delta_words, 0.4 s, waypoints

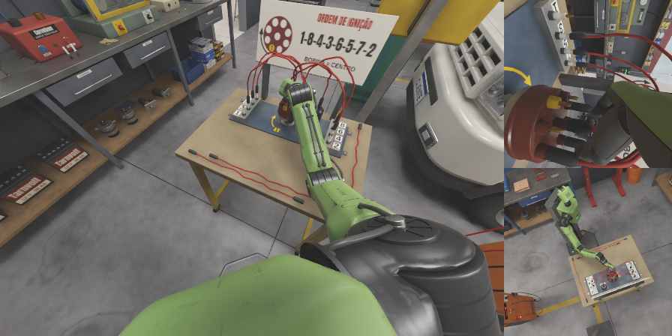R 187 429 672, 59 54 60, -69 -4 72, 17, tips 15 25 124, 15 70 126, 6 43 73, -10 40 67. Base. Head -18 56. Camera 599, 0 83 56, 100 0 0

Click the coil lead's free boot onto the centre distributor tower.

R left 39 up 7 near 18 tipnear 1 cw 1 tipleft 9 close 2t500500500i500497499m500500502r500500499 B500500500
